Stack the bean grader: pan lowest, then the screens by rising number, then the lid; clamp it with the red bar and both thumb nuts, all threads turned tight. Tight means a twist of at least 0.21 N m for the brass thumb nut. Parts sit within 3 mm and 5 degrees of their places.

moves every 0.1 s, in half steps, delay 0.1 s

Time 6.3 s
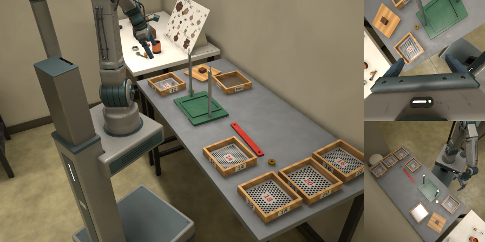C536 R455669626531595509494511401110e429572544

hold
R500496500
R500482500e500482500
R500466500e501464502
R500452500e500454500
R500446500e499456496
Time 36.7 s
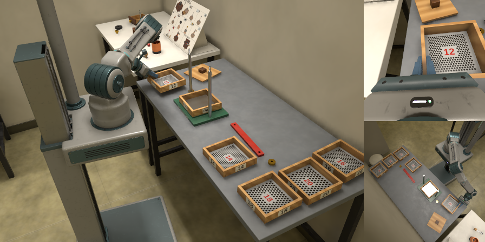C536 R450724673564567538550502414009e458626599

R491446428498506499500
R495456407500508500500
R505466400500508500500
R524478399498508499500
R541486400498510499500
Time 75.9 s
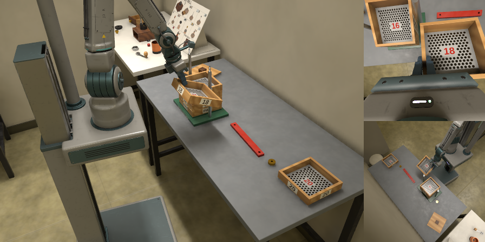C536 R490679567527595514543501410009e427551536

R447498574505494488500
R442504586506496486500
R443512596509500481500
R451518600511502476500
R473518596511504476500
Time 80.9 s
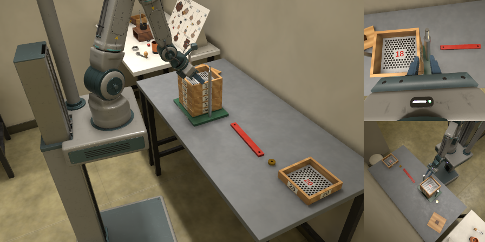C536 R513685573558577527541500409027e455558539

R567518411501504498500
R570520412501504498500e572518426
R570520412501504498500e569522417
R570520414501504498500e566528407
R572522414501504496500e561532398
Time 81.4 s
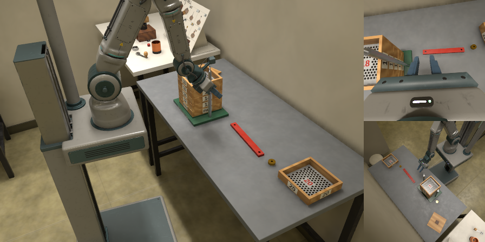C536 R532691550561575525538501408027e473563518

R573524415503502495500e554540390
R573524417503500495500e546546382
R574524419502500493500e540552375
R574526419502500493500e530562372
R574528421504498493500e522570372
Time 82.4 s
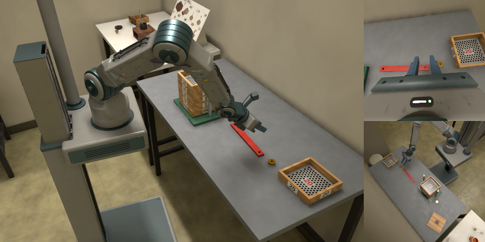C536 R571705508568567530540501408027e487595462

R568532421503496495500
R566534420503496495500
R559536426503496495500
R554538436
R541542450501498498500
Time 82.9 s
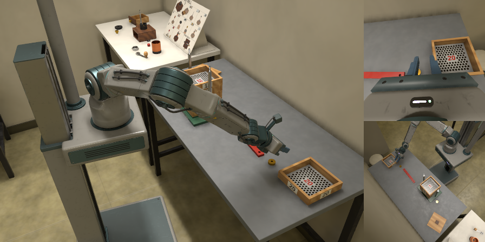C536 R588714488569564534543501410027e485620443

R529546464
R515546481499498498500
R507540494
R500526500
hold
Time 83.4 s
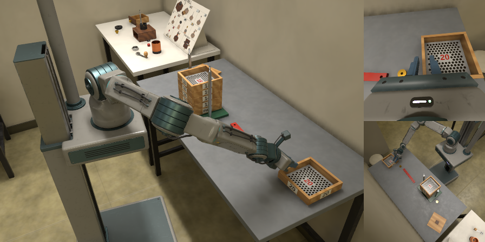C536 R592725484569563535544501410027e485634440

hold
hold
hold
R501504502
R499508504
R500510506
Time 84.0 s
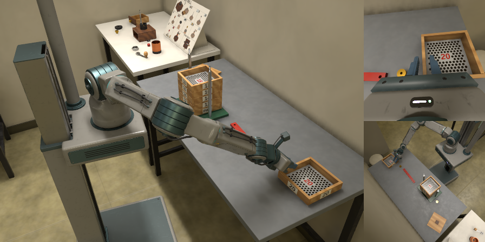C536 R592726484569563535544501410027e485635440

R501510504
R500512500
R500512500
R500510500
R500510500
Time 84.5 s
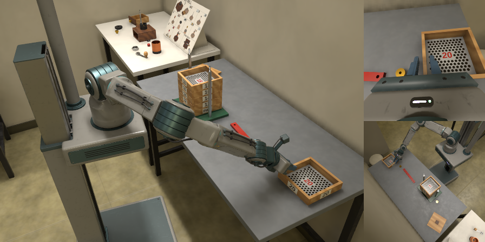C536 R592729484569563535544501410027e486637440

R500512500
R500512500
R499512502
R499512502
R500512500
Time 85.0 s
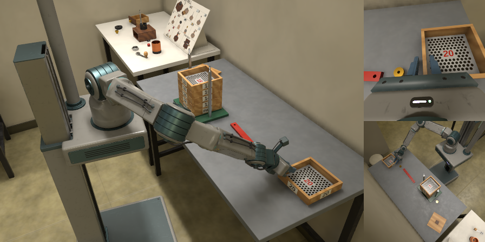C536 R592732484569563535544501410027e486640440

R502510499
hold
hold
hold
R498500501500500500472
hold
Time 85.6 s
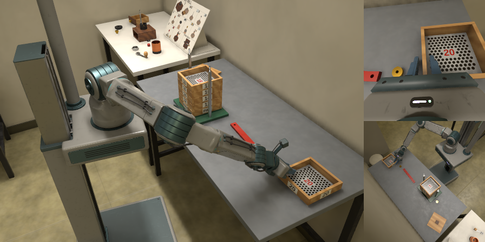C536 R592733484569563535544501410026e486642440

hold
hold
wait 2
R500474500
R500446500
R497418505
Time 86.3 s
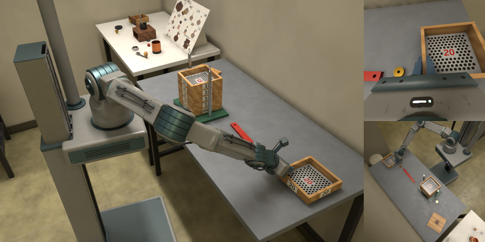C536 R592728484569563535544501410009e486637440

R490410516
R479408534499502498500
R466412554e499386538
R456420570e501384552
R454426576502500499500
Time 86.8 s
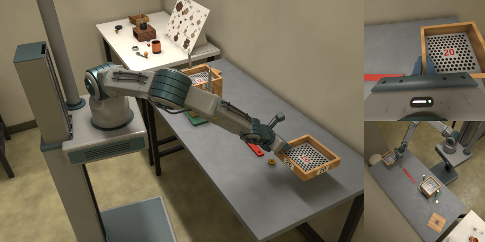C536 R585705495570563534543501410009e485609448

R451434580501502498500
R449436580499502498500
R450436582499502498500
R450438582
R450440582501500498500
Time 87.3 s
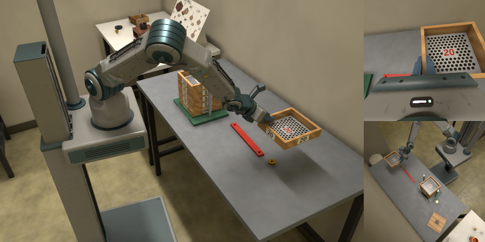C536 R572689516571562533541501409009e482585466

R450440584501500498500
R450440584499502496500
R450440584499502496500
R448442585501500496500
R446444585501500496500
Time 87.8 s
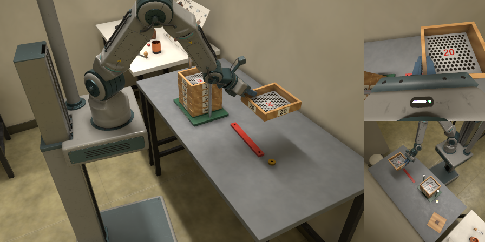C536 R558673538573560532540501408009e474567485

R444448586501500496500
R441452587
R438458586501498496500
R436460586501498496500
R434464587501498496500
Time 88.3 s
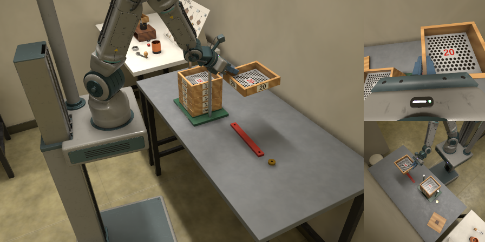C536 R542661561575558533540501408009e461556504

R434464587501496496500
R432468585
R432468585501496498500
R430470588501496496500
R430474588501496496500
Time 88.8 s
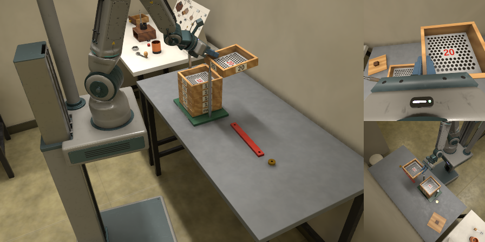C536 R524653583575555535542501409009e449552517

R428478586
R428482586501496498500
R428488588
R430498588
R438516579498498501500
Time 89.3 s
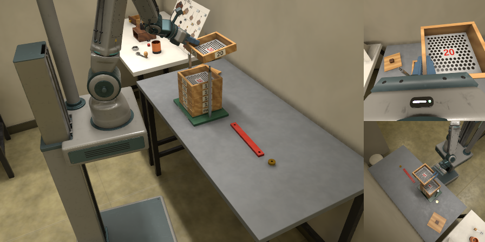C536 R504649606576554537543501410009e449553526

R449536566497498503500
R467562543496502507500
R484580524497504509500
R497588509497504509500
R501586504496504507500
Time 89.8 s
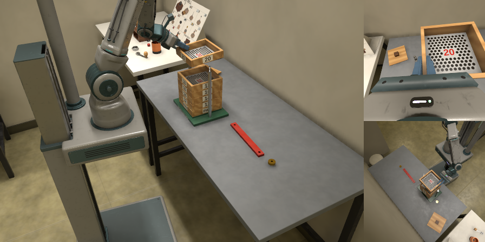C536 R497666617572560534542501409009e466564541

R500574500495502506500
R500562500497502505500
R499546498
R499532498e524528518
R499516498
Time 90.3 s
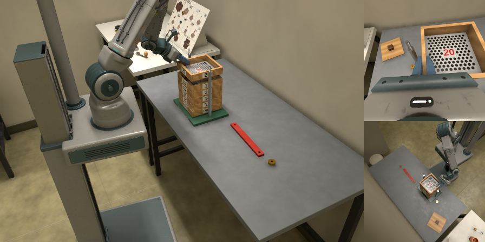C536 R497682617570564531540501408009e476574549

hold
R499498498498500499500
hold
hold
R500500500
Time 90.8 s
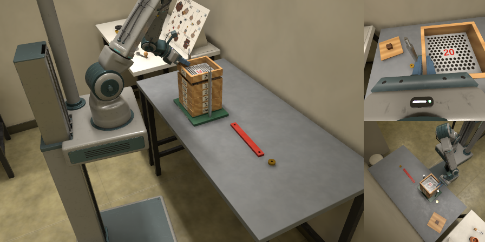C536 R497682617571564531540500408009e477575550

R499502502
R499506504499500498500
R501510502
R500510500
R500510500
R500510500
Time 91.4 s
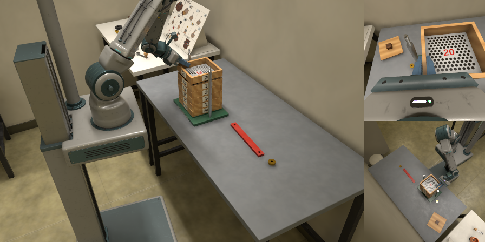C536 R497684618571563531540500408009e478577552

R500510500
R499510498
R499508498
R500498500
hold
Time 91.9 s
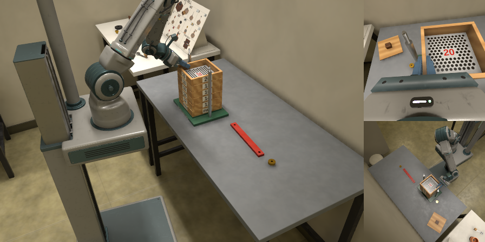C536 R497686618571563531540500408009e479578552

hold
hold
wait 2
R499500498500500500518
hold
hold
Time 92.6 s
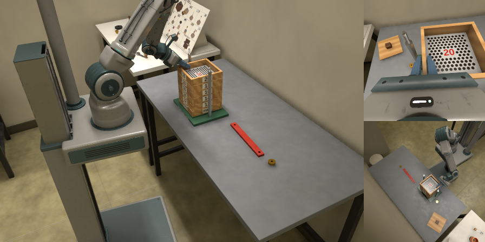C536 R497686618571564531540500408027e479578552

hold
R500500500
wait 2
R500470500
R499444502
R491442511
R483462528500498500500
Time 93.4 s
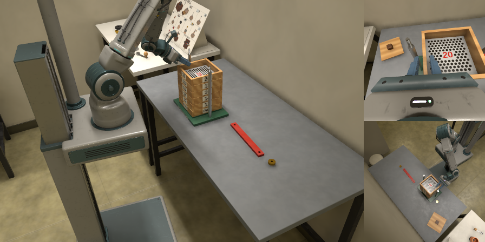C536 R496679618571563531540500408027e474572548

R473494556499496502500
R462522576501494502500
R465552584501492498500
R476572580503492495500
R493584575504488493500
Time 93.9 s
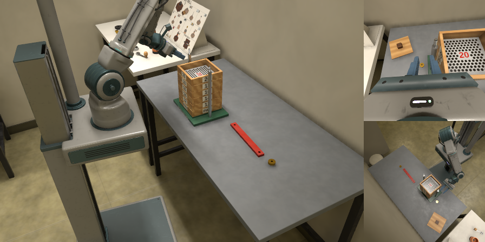C536 R489683635569563534544500410027e475583564

R511586570506484492500
R531584568506478492500
R547576567506476492527
R555566573505478494500
R560554580504480499500
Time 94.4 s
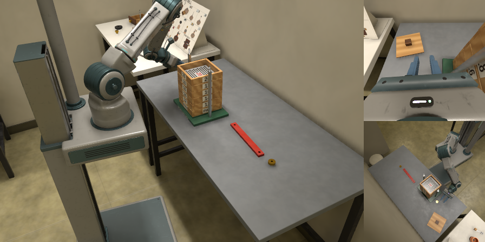C536 R495704654567557548558500419045e481605576

R558542589501486502500
R559532591499490502500
R554524596497494503500
R554520596497496505500
R549520592497498505500
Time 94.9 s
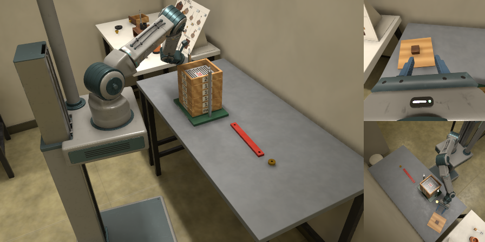C536 R510714678561559553565500424054e481621584

R544522583497498503500
R535526567499498502500
R527532548
R516538525
R507538508
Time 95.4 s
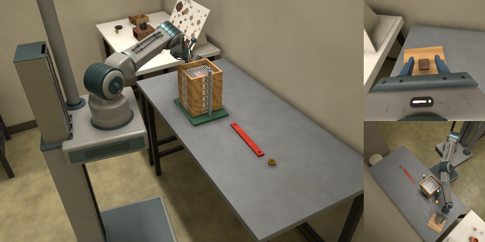C536 R519722696559561553566501425054e475640591

R502522501500500500500
hold
R500498500
hold
hold
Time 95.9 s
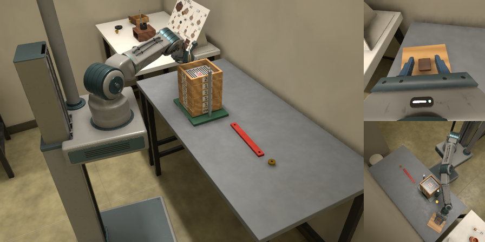C536 R519726696559561552566501425054e475643592

hold
R500502500
R501506502501498502500
R501510502
R502512501
R500512500
R498512501
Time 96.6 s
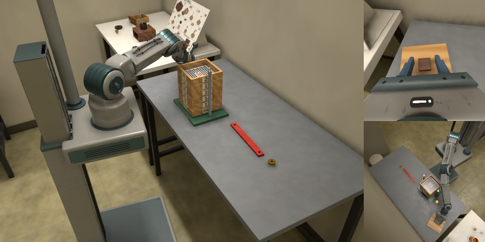C536 R519729697558562553567501426054e475645592

R500510500
R500512500
R500512500
R499512498
R500510500
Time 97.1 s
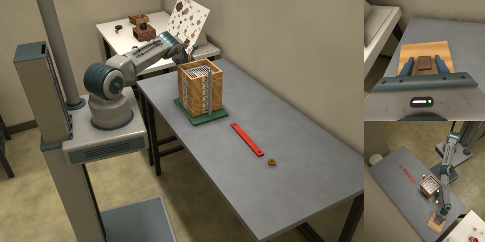C536 R519732697558562553567501426054e474648592

R500510500
hold
hold
R501500498
hold
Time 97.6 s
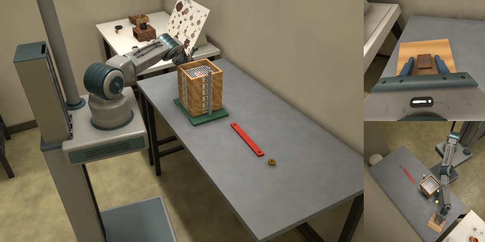C536 R519733697558562553567501426054e473649592

R500500500500500500460
R500500500500500500460
R500500500500500500460
R500500500500500500490
R500500500500500500490
R500500500500500500490
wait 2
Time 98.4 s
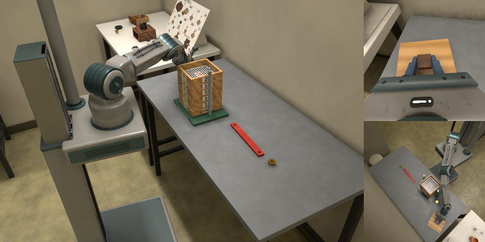C536 R519733697558562553567501426035e473649592

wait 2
R500476500
R501448498
R503420495
R500408487500502500500
R501400477
R501398462500504500500
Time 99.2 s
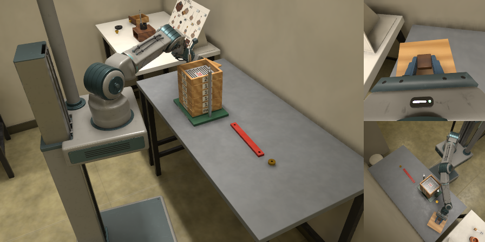C536 R519717695558562553566501425035e478631589

R503400449498506501500
R503406441499506502500
R503412432501506502500
R503414426500506500500
R506416423498506501500
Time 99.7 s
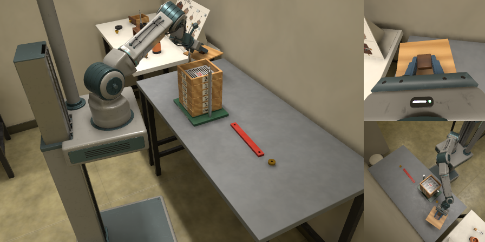C536 R520692680560562550563502422035e482605575

R508420422498508501500
R509422420500508500500
R509422420500508500500
R513422419500508500500
R514426416498508501500
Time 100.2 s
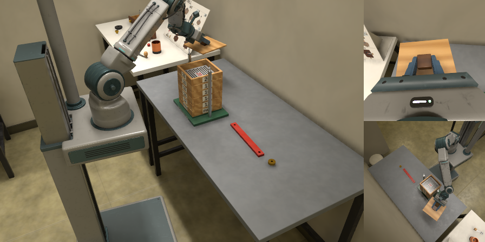C536 R522671660563562546558501419035e480583558

R513434411500510500500
R509440405500510500500
R507452400500510500500
R502462395500510500500
R495474393499510498500
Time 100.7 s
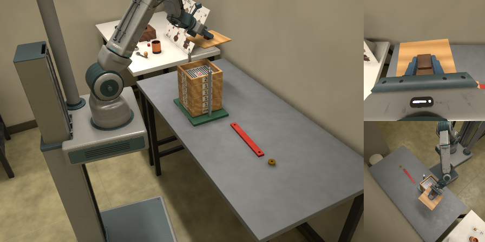C536 R525655632567562540551501414035e470566540

R488482391501510498500
R479492396501510498500
R469500405500510500500
R458514429498510501500
R452530452498508501500
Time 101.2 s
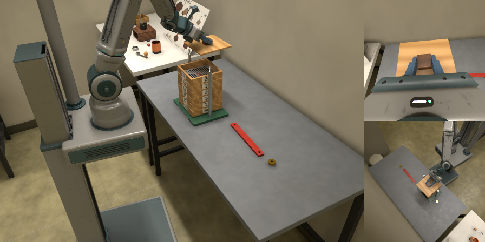C536 R519654609571561535544501410035e457556528

R458550473501506502500
R473564485e549524519
R486566494e561534523
R495556497e555534523
R496542499
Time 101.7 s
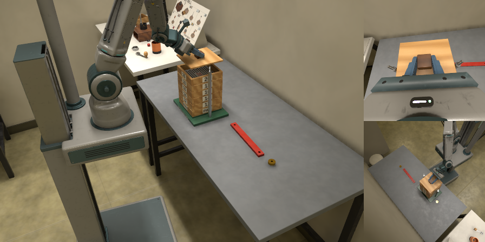C536 R512668603572562533541501409035e466561533

R498530499
R500518500
hold
hold
hold
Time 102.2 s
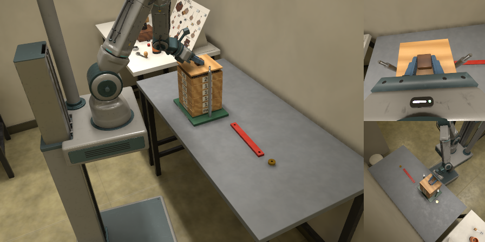C536 R511674603572562533541501409035e471564535

R500502500
R498506501
R499508502499502498500
R501510502
R500510500
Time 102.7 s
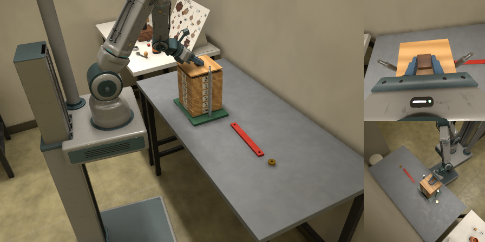C536 R511675604572561532540501408035e472566536

R499510498
R499510498
R500510500
R500510500
R499498498
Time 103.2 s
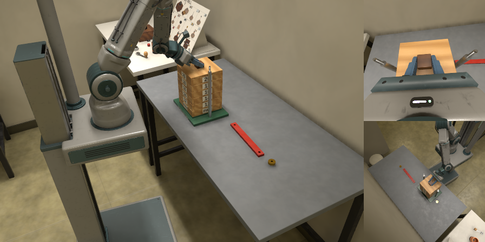C536 R511677604572561532540501408036e474567537

hold
hold
hold
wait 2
R500500500500500500519
hold
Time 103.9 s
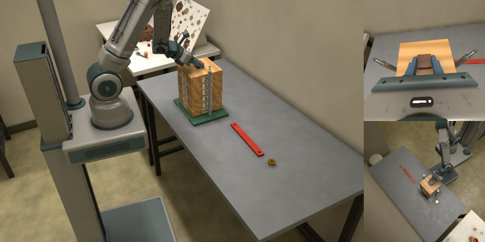C536 R511677603572561532540501408035e474567537

hold
hold
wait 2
R500470500
R502442499499498502500
R510436491497492505500
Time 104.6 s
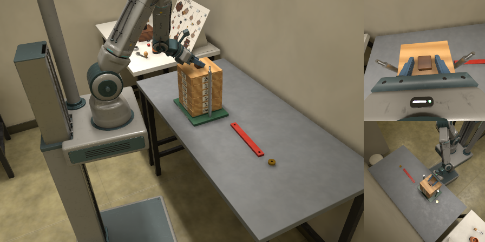C536 R512672604572562532540500409054e469563534

R523450480496486507500
R541470471493476512500
R550484464492470515500
R552494459490466516500
R550502458488466516500
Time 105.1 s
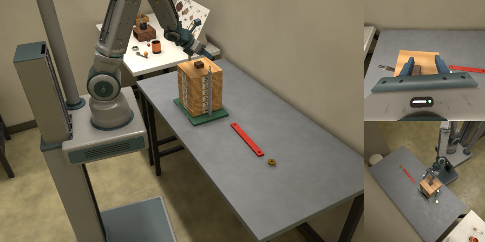C536 R522664596557571542559500420054e460556521

R547508456488466514500
R545514455488464514500
R544520453487464512500
R542522454486464510500
R540528452486466510500
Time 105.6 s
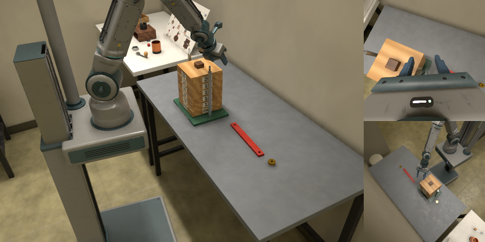C536 R534668584533582547582500443054e466558516

R537532451486466508500
R533538448484466509500
R528540448481468508493
R524544449481468508500
R522550449479468506500
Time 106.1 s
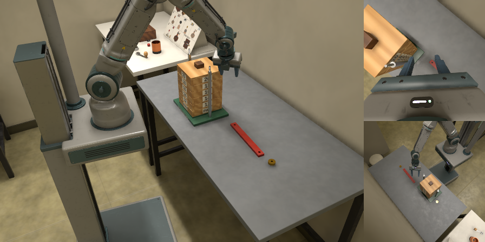C536 R542678571512590542596500471047e478565516

R521554446478468504500
R521558446478468503500
R521560446478468503500e545540505
R523564445477468501500e546542507
R525568444477468501500e545544510
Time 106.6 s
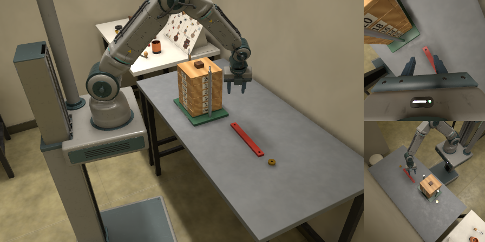C536 R548693557500597524600500500047e490575517

R525572444479468498500
R529578443478468496500
R531582443480468496500
R529584450482472495500
R523584460486478496500
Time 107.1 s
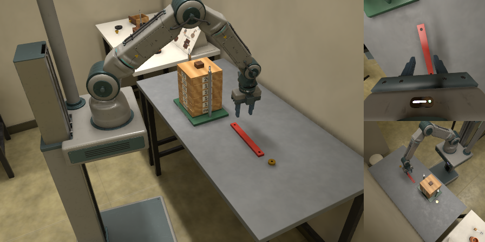C536 R556714542498600506596500528047e501590520

R515578473491484497500
R510568484495490497500
R504556493
R499544498
R500524500499500498500
